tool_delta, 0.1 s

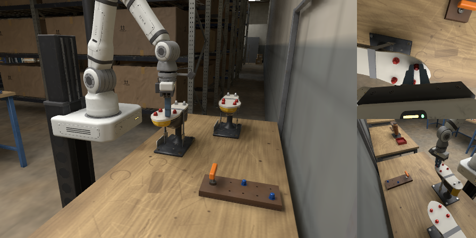R -39 245 852, 0 100 0, -5 0 -100, 13. Camera 442, 0 30 95, 100 0 0

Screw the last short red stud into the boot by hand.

R501500500500500499510
